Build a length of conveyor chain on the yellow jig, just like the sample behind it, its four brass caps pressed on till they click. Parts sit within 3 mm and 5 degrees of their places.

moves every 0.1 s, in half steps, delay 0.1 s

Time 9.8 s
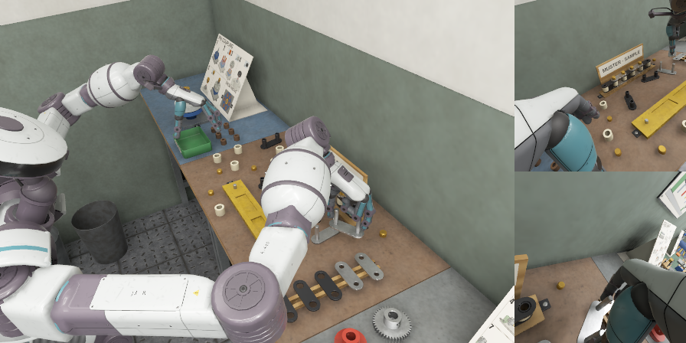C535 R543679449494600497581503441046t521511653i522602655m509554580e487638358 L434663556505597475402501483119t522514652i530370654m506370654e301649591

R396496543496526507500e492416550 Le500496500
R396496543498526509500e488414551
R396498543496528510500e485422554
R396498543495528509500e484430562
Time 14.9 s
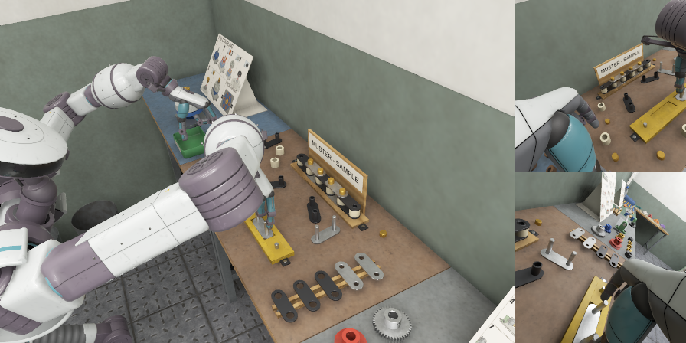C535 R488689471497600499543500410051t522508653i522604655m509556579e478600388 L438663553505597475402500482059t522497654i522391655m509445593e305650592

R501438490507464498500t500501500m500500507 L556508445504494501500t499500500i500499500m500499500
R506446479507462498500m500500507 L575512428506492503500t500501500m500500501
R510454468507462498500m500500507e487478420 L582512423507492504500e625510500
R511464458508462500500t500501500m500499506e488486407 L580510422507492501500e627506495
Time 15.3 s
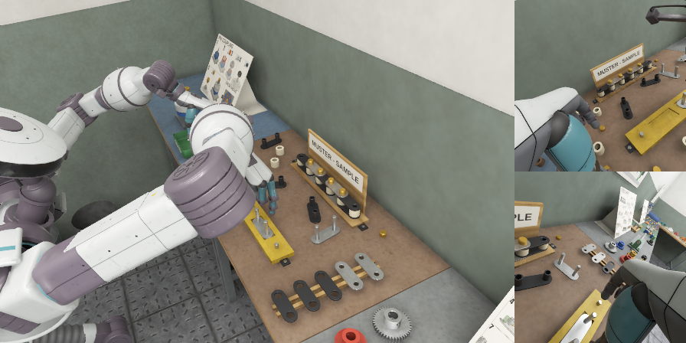C535 R488675469498600503567503425055t522507653i522608655m509555585e475594377 L447665543505597478403500477056t521495654i522391655m509445593e320652593

R511470450508462500500m500499505 L579510420507492501500e627502489
R512482443507462498500m500500503 L579512423507490501500
R514490440508462497500i499500500m500500502e501550384 L582512423507490501500
R514496440510462498500e502572380 L580512422507492501500
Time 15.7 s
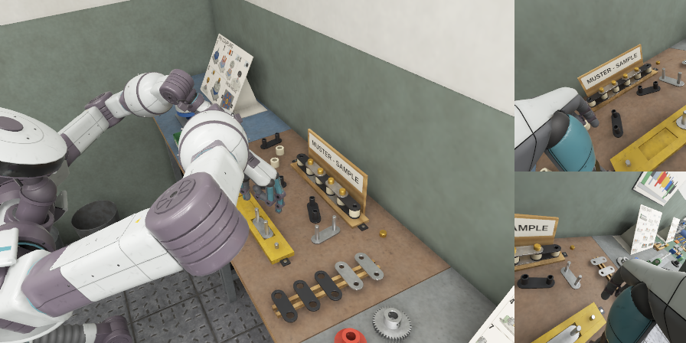C535 R490668460497600507583506444054t522507653i522608655m509554592e473593356 L462667529504598482404499472058t522495654i522389655m509446593e348653591

R516498438508462500500e496580380 L580512422507492501500
R514494440508462500500e487578384 L579512423507492501500
R514494440507464498500e481582388 L579510423507492501500
R514494440507464498500e470570394 L579510423507492501500
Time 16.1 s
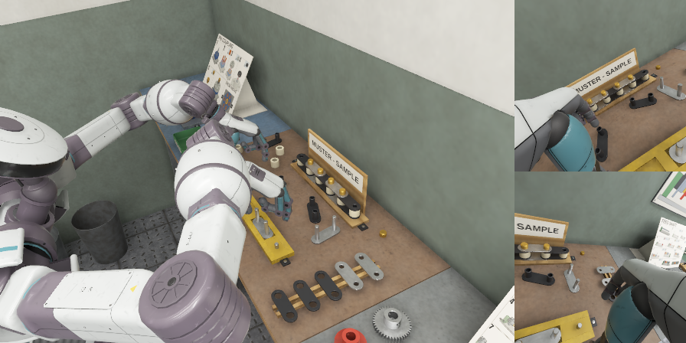C535 R493667446496599512596507474054t522507653i521608655m509554593e472609331 L482670511504599487406499465058t522495654i522389655m509446593e374653583

R514496440508462500500 L579512423504492501500
R514494440508462500500 L579512423504492501500
R514494440508462500500 L579512423507490501500e597488427
R514496440508462500500 L580512424507490501500e593482423
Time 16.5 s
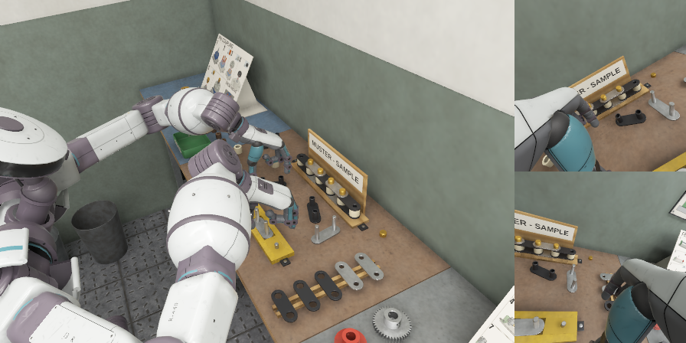C535 R496666434493599515600507502054t522507653i521608655m509554593e464622309 L499672495502600491409498460058t522495654i522389655m509446593e397652569

R514496440508462500500 L580512424506492500500e586486419
R516496441508462500500 L579514423506492500500e580490413
R515494443510462498500 L579514423506492500500e577488408
R514496440510462498500 L576518426507492501500e568490411
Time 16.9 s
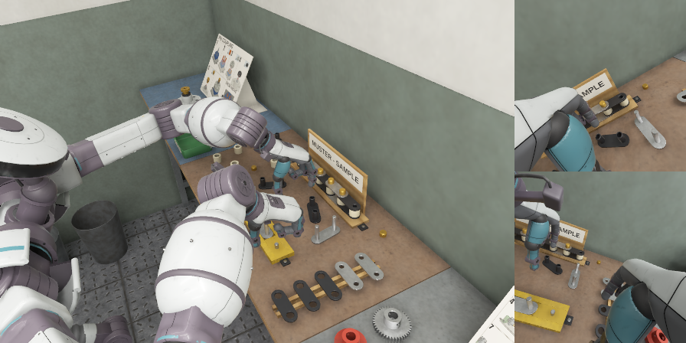C535 R499664421489598518595505531054t522507653i521608655m509554593e451631292 L516675479501600496411499454058t522495654i522389655m509446593e416648551

R516496441508462500500 L572522430506492500500e561494413
R516494444506464500500 L556522448504494498500
R513494450506466500500 L537522469504496498500
R507496469506478500500 L516516488
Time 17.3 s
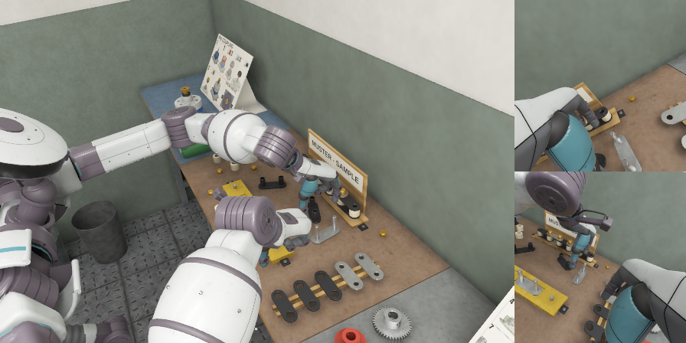C535 R502663409485597519583501556054t522507653i521608655m509554593e441638282 L531679464500600500414500449058t522495654i522389655m509446593e429647533

R502498489
L500500503499500499500
hold
hold
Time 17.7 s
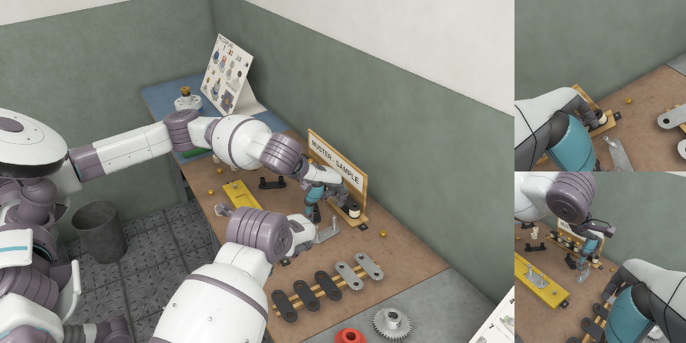C535 R503663404484596521577499564054t522507653i521608655m509554593e438640279 L533681462500600501415501448058t522495654i522389655m509446593e431647530

hold
L500500500
hold
hold
L501510501
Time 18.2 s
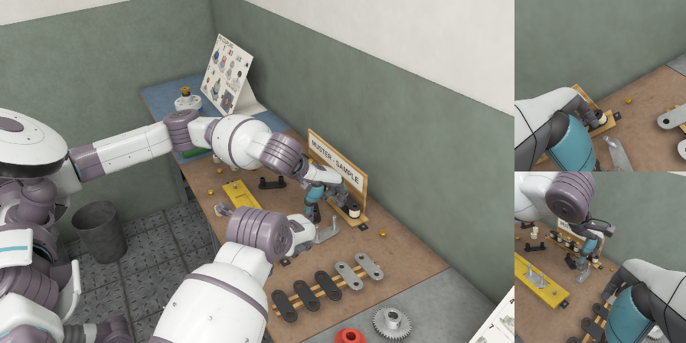C535 R503663404484597520577500563054t522507653i521608655m509554593e438640279 L533681462500600500415501448058t522495654i522389655m509446593e431648530

L501522501
L501536501
L503544500
L503550500e499520501
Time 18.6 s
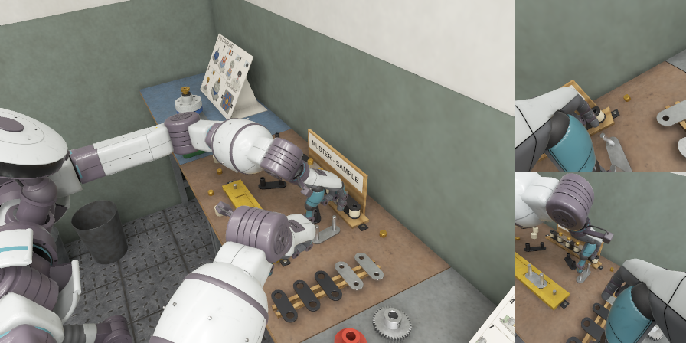C535 R503663405484597520577500563054t522507653i521608655m509554593e438640279 L533687463500600500415501448058t522495654i522389655m509446593e430650530

L500548500
L499536501
L500526500
L500514500
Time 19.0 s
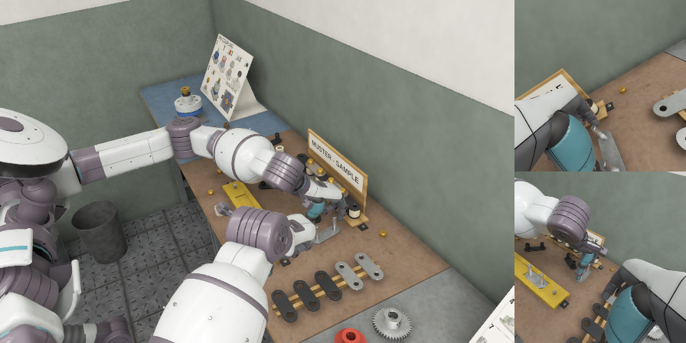C535 R503663405484597520577500563054t522507653i521608655m509554593e438640279 L533695463500600501415501448058t522495654i522389655m509446593e430655531

L499506499
hold
hold
Li500501500
Lt500497500i500504500
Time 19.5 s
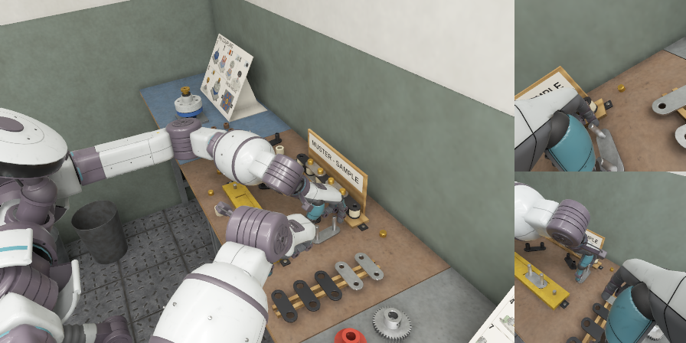C535 R503663405484597520577500563054t522507653i521608655m509554593e438640279 L533697463500600500415501448058t522495654i522389655m509446593e430656531

Lt500493500i500508500
Lt500490500i500510500
Lt500489500i500511500
Lt500501500i500501500
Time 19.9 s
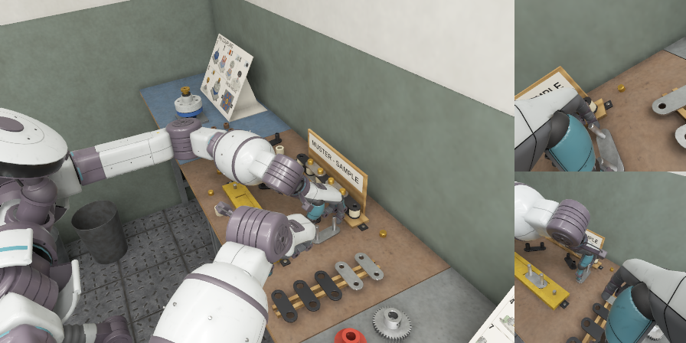C535 R503663405484597520577500563054t522507653i521608655m509554593e438640279 L533697463500600500415501448047t522489654i521397655m509446593e430656531

Lt500498500i500504500m500500499
Lt500494500i501507500m500501496
Lt500491500i501510500
L499486501501502501500m500500496
L494470503501506501500t500489499i500510499m500500496
L485458508503518500500m500500496
